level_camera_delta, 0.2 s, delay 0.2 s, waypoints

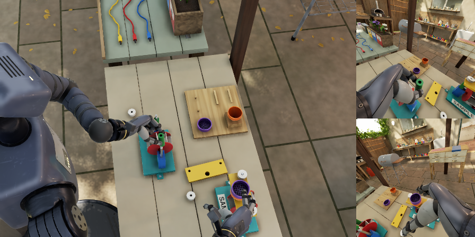R 164 1100 393, -25 64 72, 94 0 33, 96, tips 15 -12 123, 21 106 124, 4 106 125, -13 107 122, -28 104 102. L -34 1180 635, 65 72 -24, -35 0 -94, 5, tips 19 -32 124, 19 -59 126, 7 -45 63, -10 -43 56, -22 -42 51. Base. Camera 1403, 2 86 52, 100 -2 0

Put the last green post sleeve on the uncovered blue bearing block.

R500500500500500500500 L499511501502500503495t501480493i501522491m500500500r500500500l500500500 B500500500
